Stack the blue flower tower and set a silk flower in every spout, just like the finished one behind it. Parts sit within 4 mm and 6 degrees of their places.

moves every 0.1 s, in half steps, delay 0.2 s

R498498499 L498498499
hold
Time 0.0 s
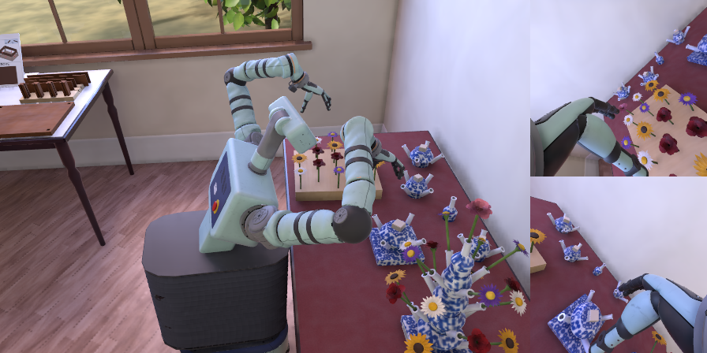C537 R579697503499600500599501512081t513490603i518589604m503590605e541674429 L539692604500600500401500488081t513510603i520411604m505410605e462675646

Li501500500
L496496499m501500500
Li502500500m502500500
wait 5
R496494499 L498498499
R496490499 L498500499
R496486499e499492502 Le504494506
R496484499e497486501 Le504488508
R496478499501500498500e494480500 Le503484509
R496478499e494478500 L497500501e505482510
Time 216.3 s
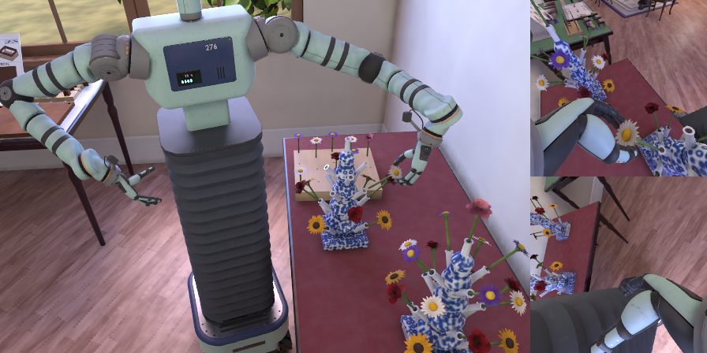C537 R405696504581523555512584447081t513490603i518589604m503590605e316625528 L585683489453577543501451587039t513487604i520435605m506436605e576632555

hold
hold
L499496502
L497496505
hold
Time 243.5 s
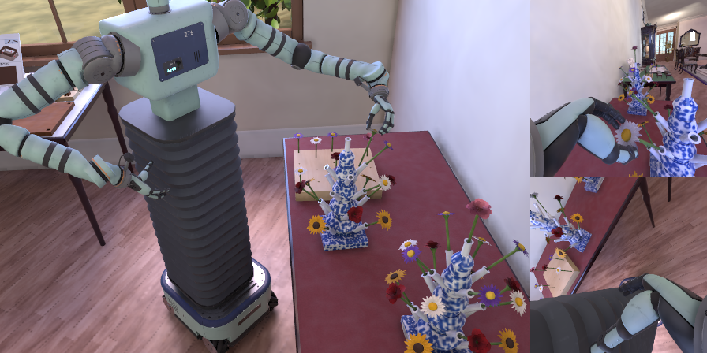C537 R407696513543523588537584460081t513490603i518589604m503590605e318625490 L582684548457577452437512576039t513488605i520436606m506436606e526649626

L488514489
L483522484500500498500
L482528481
L481526483
L483524486
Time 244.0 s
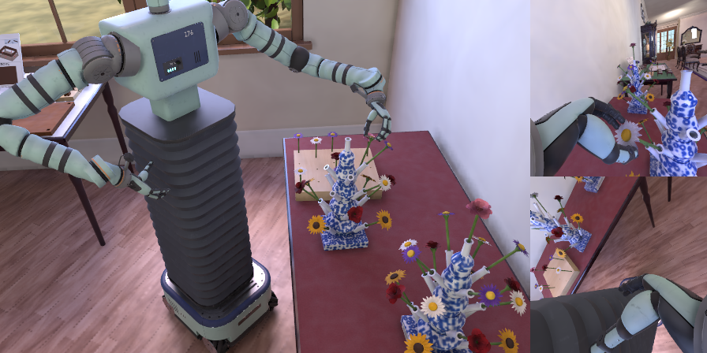C537 R407696513543523588537584460081t513490603i518589604m503590605e318625490 L579689544459578453436513576039t513488605i520436606m506436606e524652625

L488516489
L493508494
L497504497
hold
L498498500
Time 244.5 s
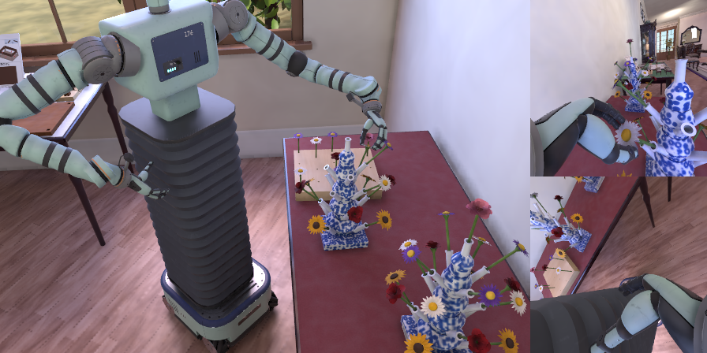C537 R407696513543523588537584460081t513490603i518589604m503590605e318625490 L576694542459578453436513576039t513488605i520436606m506436606e522654623

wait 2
L500498500501498502500t501489498i499506499m500506498
L500498500503496503500t500496500i500502500m500502500
Lt500501500i500499500m500499500
Lt500501500i500498500m500498500
Lt500501500i500498500m500498500
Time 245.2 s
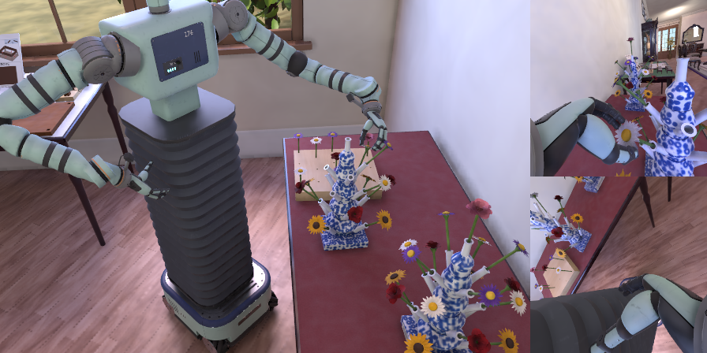C537 R407696513543523588537584460081t513490603i518589604m503590605e318625490 L576694541459578453435511575040t513489605i520436606m506436606e522654623

Lt500502500i500497500m500497500
Lt500505500i500494500m500494500
Lt500510500i500489500m500489500
Li500489500m500489500
hold
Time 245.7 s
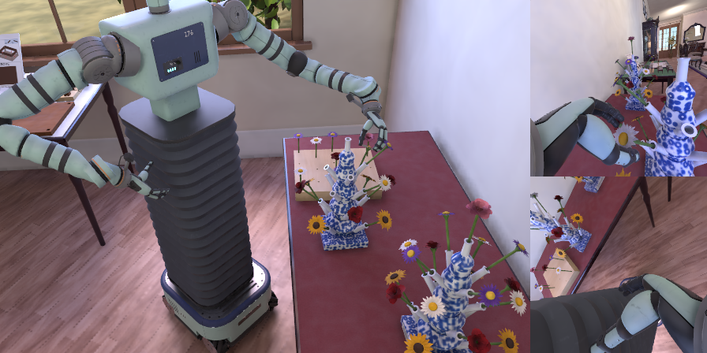C537 R407696513543523588537584460081t513490603i518589604m503590605e318625490 L576694541459578453435511575049t513492605i520431606m506431606e522654623

hold
hold
L500494502
L504486507
L511476515t500499500
L514462526500502498500
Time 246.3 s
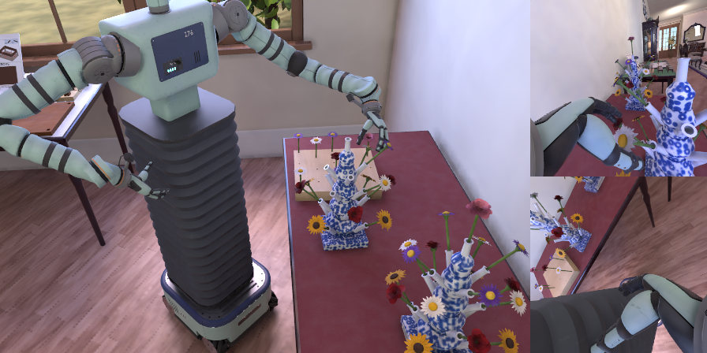C537 R407696513543523588537584460081t513490603i518589604m503590605e318625490 L576694541459578453435511575066t513500605i520421606m506422606e523654623

L512450536503506495500
L477448544507510487500
L437454549510516484500
L411464547512520482500
L402472541512520482500
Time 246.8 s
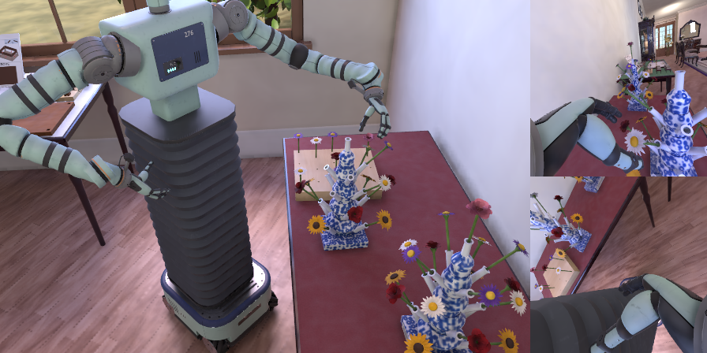C537 R407696513543523588537584460081t513490603i518589604m503590605e318625490 L575683551463583459440512579066t513499605i520421606m506422606e522648638

L397486535510520482500
L398500534510520482500e461490563
L402520531512520482500e459500550
L409538528512520482500e458508539
L416558525512520482500
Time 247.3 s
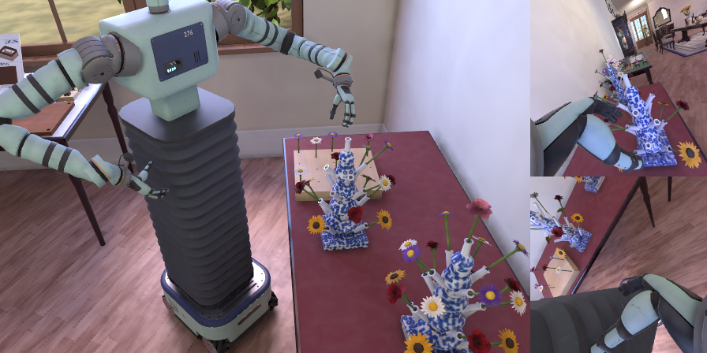C537 R406696514543523588537584460081t513490603i518589604m503590605e318625490 L548680561473593475457512590066t513499605i520421606m506422606e512644656

L425570521512518482500
L436580518512518482500
L445586516513520480500
L454592512513518480500e454542493
L465592508512516482500e456542486
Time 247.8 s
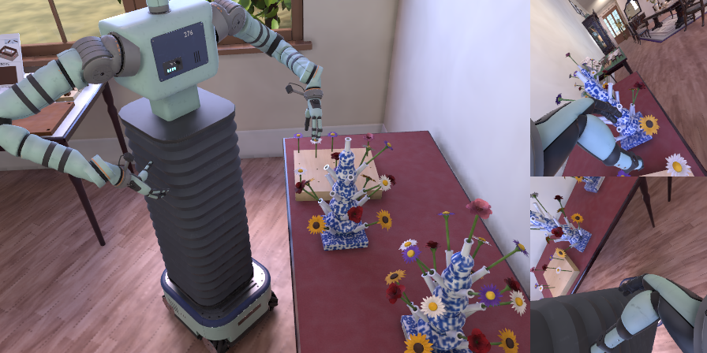C537 R406696514543523588537584460081t513490603i518589604m503590605e318625490 L529697567486598489473507596066t513499605i520421606m506422606e502649661

L478576505509514488500e471532485
L489552502506508491500
L498530501503504495500
L500510500
hold
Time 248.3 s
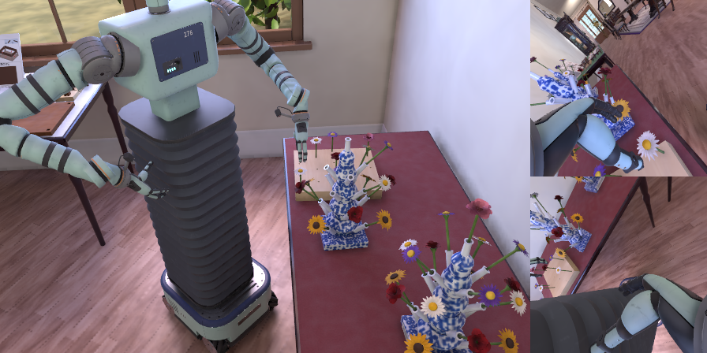C537 R406696513543523588537584460081t513490603i518589604m503590605e318625490 L521719569499600499487501599066t513499605i520421606m506422606e492659658

hold
L502520500t500498500i500501500m500502500
L502544499t500496500i500503500m500504500
L502552499
L502548499t500496500i500504500m500505500
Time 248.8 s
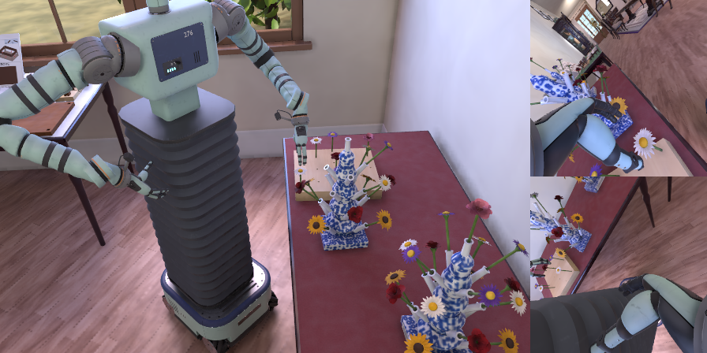C537 R406696513543523588537584460081t513490603i518589604m503590605e318625490 L521724569500600500488500599064t513499605i520422606m506422606e492661656

L500538498t500497500i500503500
L500526500t500497500i500504500
L502516500i499500500m500501499
L500508500t500493500i499502500m500504499
L500502500t500499500i500499500m500501500
